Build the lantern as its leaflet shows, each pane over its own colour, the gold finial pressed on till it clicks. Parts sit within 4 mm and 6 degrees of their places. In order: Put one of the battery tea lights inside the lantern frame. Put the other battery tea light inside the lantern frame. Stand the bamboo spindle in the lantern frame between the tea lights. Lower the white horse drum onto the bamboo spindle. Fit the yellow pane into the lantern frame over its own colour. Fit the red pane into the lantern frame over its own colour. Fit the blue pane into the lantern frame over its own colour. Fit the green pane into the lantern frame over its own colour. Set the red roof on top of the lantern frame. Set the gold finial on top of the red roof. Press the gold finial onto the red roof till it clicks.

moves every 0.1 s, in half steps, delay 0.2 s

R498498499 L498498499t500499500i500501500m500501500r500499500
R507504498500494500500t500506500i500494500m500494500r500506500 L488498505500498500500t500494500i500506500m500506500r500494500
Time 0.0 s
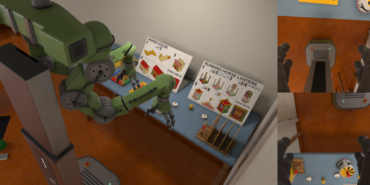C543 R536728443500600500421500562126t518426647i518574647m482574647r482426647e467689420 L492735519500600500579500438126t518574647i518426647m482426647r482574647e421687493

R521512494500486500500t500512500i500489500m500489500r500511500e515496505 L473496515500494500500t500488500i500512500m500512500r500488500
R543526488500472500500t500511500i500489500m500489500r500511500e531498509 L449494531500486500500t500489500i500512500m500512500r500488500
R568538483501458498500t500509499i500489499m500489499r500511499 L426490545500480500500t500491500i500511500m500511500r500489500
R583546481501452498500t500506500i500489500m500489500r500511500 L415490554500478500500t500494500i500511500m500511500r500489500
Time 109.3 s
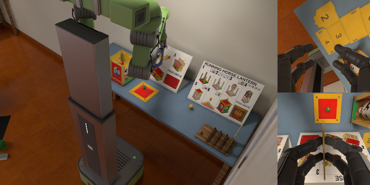C543 R537705579499600501423499564000t518493646i518507646m482507646r482493646e520670509 L413722636500600500595500532039t518528646i518473647m482473647r482527647e428680563

R403480532e471480529
R402478534e467478534
R402476534e466474536
R402476536e464466537
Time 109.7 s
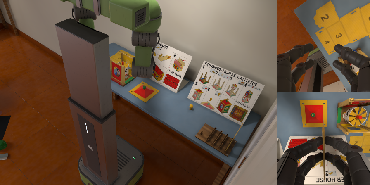C543 R513701588499600500423499564000t518493646i518507646m482507646r482493646e511664516 L413722636500600500595500532039t518528646i518473647m482473647r482527647e428680563

R405474539e461460541
R407474539e460456542
R407474539
R406474541502500501500
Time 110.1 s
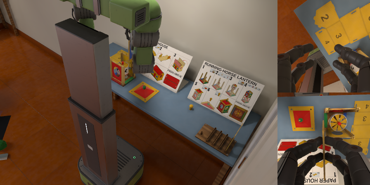C543 R494697596499600500423499564000t518493646i518507646m482507646r482493646e505658523 L413722636500600500595500532039t518528646i518473647m482473647r482527647e428680563

R412480545
R418490545
R435512535
R455530524
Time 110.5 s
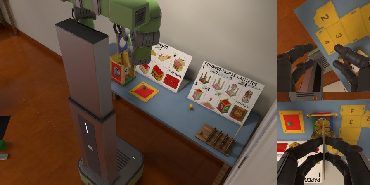C543 R471692607500600500423500564000t518493646i518507646m482507646r482493646e492649537 L413722636500600500595500532039t518528646i518473647m482473647r482527647e428680563

R478538512
R495534503
R502522499
hold
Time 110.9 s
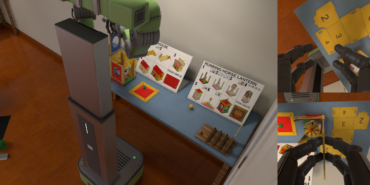C543 R462697612500600500423500564000t518493646i518507646m482507646r482493646e488652541 L413722636500600500595500532039t518528646i518473647m482473647r482527647e428680563

hold
hold
hold
hold
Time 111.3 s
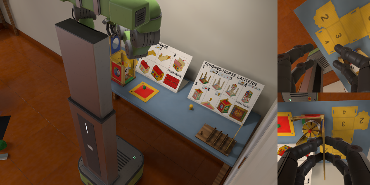C543 R462700612499600501423499564000t518493646i518507646m482507646r482493646e488654541 L413722636500600500595500532039t518528646i518473647m482473647r482527647e428680563

R504498493
hold
hold
hold
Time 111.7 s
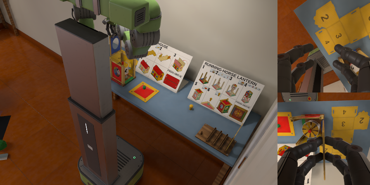C543 R462700612499600501423499564000t518493646i518507646m482507646r482493646e488654540 L413722636500600500595500532039t518528646i518473647m482473647r482527647e428680563

hold
R501510498498500499500
R501520496t499520489i501470481m501471482r501529483
R501522496
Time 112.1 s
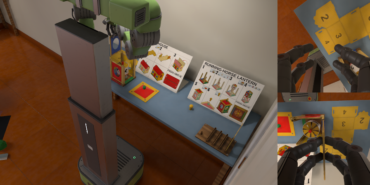C543 R462700612499600501423499564000t518493646i518507646m482507646r482493646e488654540 L413722636500600500595500532039t518528646i518473647m482473647r482527647e428680563

R501520496
R501514496e500500500
R501512496
R501506496
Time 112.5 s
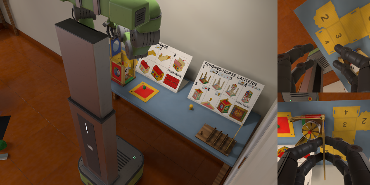C543 R462706612499600500423500564000t518493646i518507646m482507646r482493646e488656540 L413722636500600500595500532039t518528646i518473647m482473647r482527647e428680563

hold
hold
R499512496
R499532496
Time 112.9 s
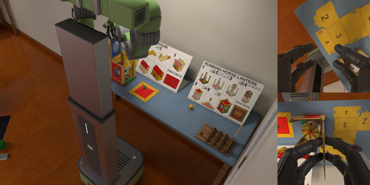C543 R462707612499600500423500564000t518493646i518507646m482507646r482493646e489657540 L413722636500600500595500532039t518528646i518473647m482473647r482527647e428680563

R501556496
R501574496
R501588496
R501596496
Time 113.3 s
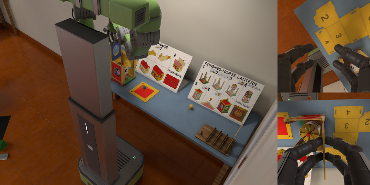C543 R462716612500600500423500564000t518493646i518507646m482507646r482493646e489661540 L413722636500600500595500532039t518528646i518473647m482473647r482527647e428680563

R501594496502502501500
R501586498
R501566498
R501544496
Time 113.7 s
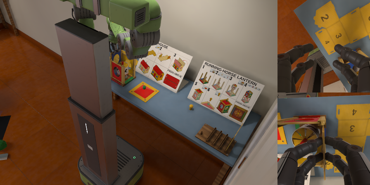C543 R462737612500600500423500564000t518493646i518507646m482507646r482493646e489669539 L413722636500600500595500532039t518528646i518473647m482473647r482527647e428680563

R501526496
R501516498t500515492i501476487m501477487r501522488
R501508496t500505498i500491497m500492497r500508497
R501504496t500499500i500501500m500501500r500499500
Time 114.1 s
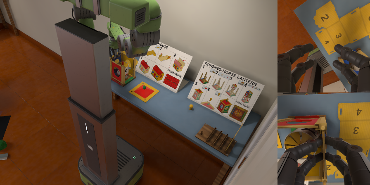C543 R462747612499600500423500564000t518493646i518507646m482507646r482493646e489672540 L413722636500600500595500532039t518528646i518473647m482473647r482527647e428680563

Rt500499500i500501500m500501500r500499500
Rt500499499i500502499m500501499r500499499
Rt500498499i500502499m500502499r500498499
Rt500495500i500505500m500504500r500495500
Rt500495501m500505501r500494501
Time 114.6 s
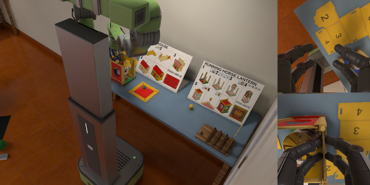C543 R462747612499600500423499564002t518491646i518509646m482509646r482491646e489672540 L413722636500600500595500532039t518528646i518473647m482473647r482527647e428680563

R501490496i500504501
R501472496t501498501
R504456495
R510448488
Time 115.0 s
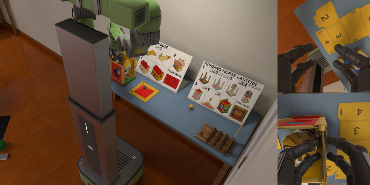C543 R462747612499600500423499564012t518486646i518514646m482514646r482486646e489672540 L413722636500600500595500532039t518528646i518473647m482473647r482527647e428680563

R528452475
R552466457
R571480444e539526445
R584492435
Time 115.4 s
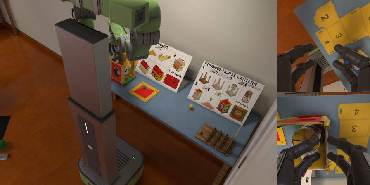C543 R465737610499600501424499564013t519485647i518515647m482515647r482485647e491674536 L413722636500600500595500532039t518528646i518473647m482473647r482527647e428680563

R589498432
R588500434
R590502437
R590502437
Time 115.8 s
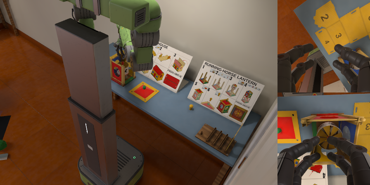C543 R485734595499600501423498564013t519485647i518515647m482515647r482485647e503682518 L413722636500600500595500532039t518528646i518473647m482473647r482527647e428680563

R592502437
R595502440
R595502440
R597502441
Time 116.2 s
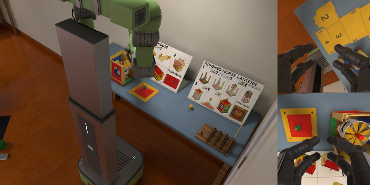C543 R502734584499600501423498564013t519485647i518515647m482515647r482485647e509685507 L413722636500600500595500532039t518528646i518473647m482473647r482527647e428680563

R596502443
R596502443
R596502443e511490464
R596500443
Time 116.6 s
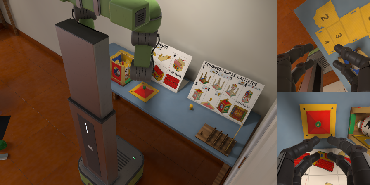C543 R523735571499600501423498564013t519485647i518515647m482515647r482485647e514686496 L413722636500600500595500532039t518528646i518473647m482473647r482527647e428680563

R594500442
R595502440
R593502438
R590502435
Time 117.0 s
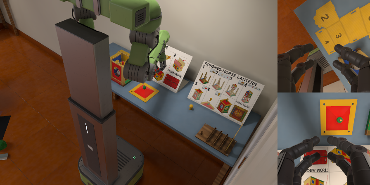C543 R546734558498600501424498564013t519485647i518515647m482515647r482485647e516685487 L413722636500600500595500532039t518528646i518473647m482473647r482527647e428680564

R587502432
R584502427
R581500424
R576502418
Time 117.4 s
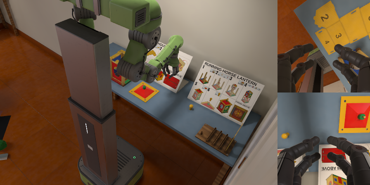C543 R566735544499600501423498564013t519485647i518515647m482515647r482485647e518684485 L413722636500600500595500532039t518528646i518473647m482473647r482527647e428680563

R573502415e511488493
R570502412
R566502411
R567500409
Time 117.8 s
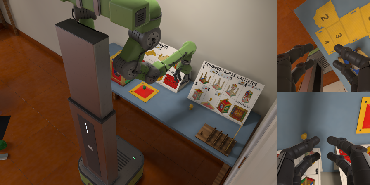C543 R580735529499600501423498564013t519485647i518515647m482515647r482485647e519683483 L413722636500600500595500532039t518528646i518473647m482473647r482527647e428680563

R565502409500498500500
R561502406
R561502406
R561502407
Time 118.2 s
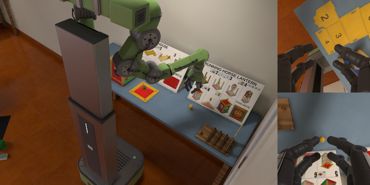C543 R596735507498600502423498564013t519485647i518515647m482515647r482485647e526681481 L413722636500600500595500532039t518528646i518473647m482473647r482527647e428680564

R561502406
R563500406
R565500409e558484482
R566500411e561480478
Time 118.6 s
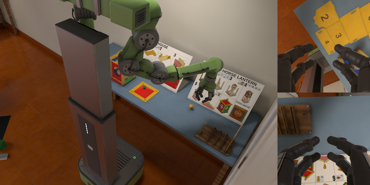C543 R608735490498600502423497564013t519485647i518515647m482515647r482485647e533680480 L413722636500600500595500532039t518528646i518473647m482473647r482527647e428680564

R566500411
R568500412
R569500414
R569500414
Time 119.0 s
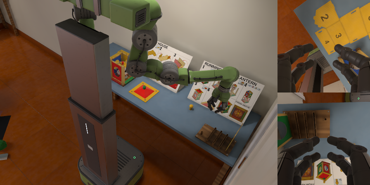C543 R624735468498600502423497564013t519485647i518515647m482515647r482485647e551675473 L413722636500600500595500532039t518528646i518473647m482473647r482527647e428680564

R569498416
R567498422
R559498434
R541498452
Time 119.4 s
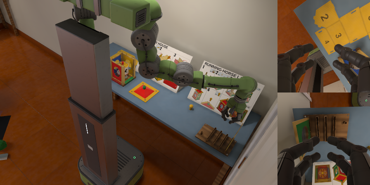C543 R637736452498600502423497564013t519485647i518515647m482515647r482485647e563670466 L413722636500600500595500532039t518528646i518473647m482473647r482527647e428680564

R523498471
R508498488
R501496498
hold
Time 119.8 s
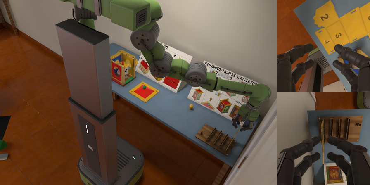C543 R648736440498600501423498564013t519485647i518515647m482515647r482485647e575664460 L413722636500600500595500532039t518528646i518473647m482473647r482527647e428680564

hold
hold
hold
R496498501
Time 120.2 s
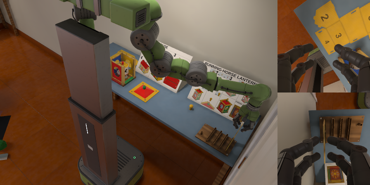C543 R648736441499600501423498564013t519485647i518515647m482515647r482485647e575664460 L413722636500600500595500532039t518528646i518473647m482473647r482527647e428680563

R495498503
hold
hold
hold
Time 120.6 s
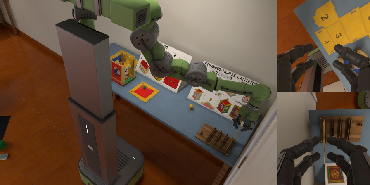C543 R648736441499600501423498564013t519485647i518515647m482515647r482485647e574664460 L413722636500600500595500532039t518528646i518473647m482473647r482527647e428680563

R498514499
R498532499502500501500
R498544499
R498548499502500501500t500503500i500497500m500497500r500503500
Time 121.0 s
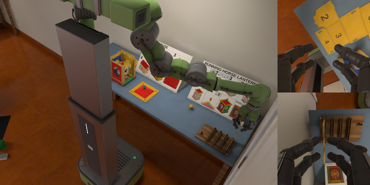C543 R648737441499600501423498564013t519485647i518515647m482515647r482485647e574665460 L413722636500600500595500532039t518528646i518473647m482473647r482527647e428680563

R496538499t500505500i500495500m500495500r500505500
R496524499500500500500t500506500i500495500m500495500r500505500
R496510501t500506500i500495500m500495500r500505500
R498500501t500505500i500495500m500495500r500505500
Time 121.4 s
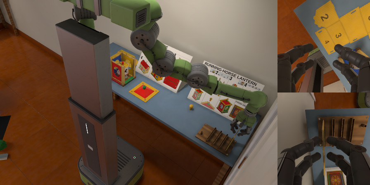C543 R648747441497600503423496564009t519488647i518513647m482513647r482487647e576667459 L413722636500600500595500532039t518528646i518473647m482473647r482527647e428680564

Rt500501500i500495500m500495500r500505500
Rt500505498i500494498m500494498r500505498
Rt500513493i500482490m500482490r500517491
R498498499t500521488i500472483m500472483r500528483
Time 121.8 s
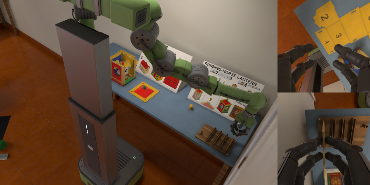C543 R647748441497600502423497564001t519491647i518508648m482508648r482491647e577667459 L413722636500600500595500532039t518528646i518473647m482473647r482527647e428680563

R498486499t500523486i500469480m500469480r500531480
R498472499t500522487i500470481m500470481r500530481
R497456497
R497444497e498478501
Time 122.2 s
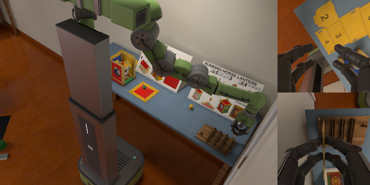C543 R648747441497600502423496564000t519493646i518507646m482507646r482493646e577667459 L413722636500600500595500532039t518528646i518473647m482473647r482527647e428680563

R498448499
R498460499
R498478499
R498492499
